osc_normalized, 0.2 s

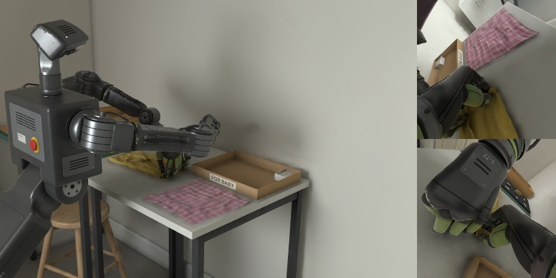R 542 -5 19, -3 9 -100, -11 99 9, 10, tips 15 33 125, 21 58 126, 4 58 126, -12 58 122, -28 59 110. L 444 -29 17, 0 5 -100, -12 99 5, 7, tips 15 -34 126, 21 -55 127, 4 -57 126, -12 -57 122, -28 -59 109. Base. Camera -737 -1421 753, 67 67 -31, 71 -71 2

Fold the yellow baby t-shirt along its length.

[0.000, 0.018, -0.001, 0.010, -0.001, -0.003, 1.00, -0.001, 0.019, 0.002, 0.001, -0.022, 0.002, 0.000, -0.020, 0.001, 0.000, -0.020, 0.000, 0.002, -0.024, 0.000, 0.001, 0.017, 0.003, 0.013, -0.002, 0.000, 1.00, -0.001, 0.002, -0.001, 0.000, 0.013, -0.004, 0.000, 0.019, -0.001, 0.000, 0.020, 0.000, -0.001, 0.025, 0.000, 0.000, 0.000, 0.000]
